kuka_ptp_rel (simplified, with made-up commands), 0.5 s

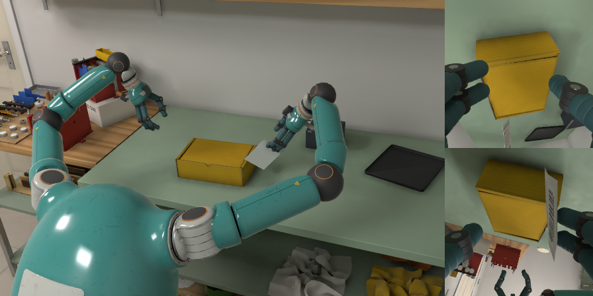R joints 116 79 -59 75 -50 85 13, 600 -226 176, 10 66 -74, -95 -17 -28, 65, tips 0 -42 146, 12 40 147, -12 41 147. L joints 117 74 -46 93 -74 95 53, 560 182 189, 22 -37 -90, 97 4 22, 54, tips 0 36 146, 12 -35 146, -12 -35 146. Torso joints 328. Base. Camera -698 -751 942, 76 42 -49, 45 -89 -7

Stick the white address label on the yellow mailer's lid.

R: PTP_REL {A1 -1.48, A2 -3.98, A3 4.22, A4 1.88, A5 0.38, A6 -3.76, A7 -13.31}
R: GRIP(65.7)
L: PTP_REL {A1 6.36, A2 -16.27, A3 -7.44, A4 -19.47, A5 -0.70, A6 8.42, A7 6.27}
L: GRIP(30.2)
L: SET_thumb({thumb_x 0.0, thumb_y -8.9, thumb_z -1.0})
L: SET_index({index_x 0.0, index_y 6.2, index_z -0.4})
L: SET_middle({middle_x 0.0, middle_y 6.1, middle_z -0.4})
